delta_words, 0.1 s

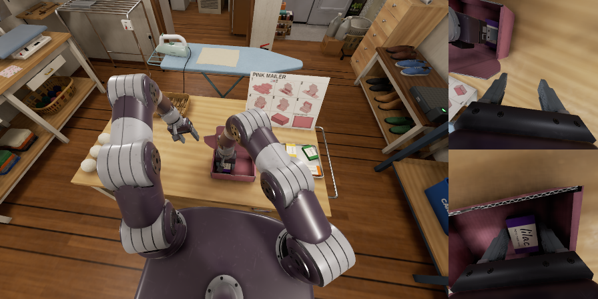R 9 821 425, 0 100 1, -99 0 11, 64. L -165 692 504, 30 95 2, -95 30 2, 65. Base. Camera 845, 0 84 54, 100 0 0

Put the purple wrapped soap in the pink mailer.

R up 2 tipaway 0 L right 0 B500500500
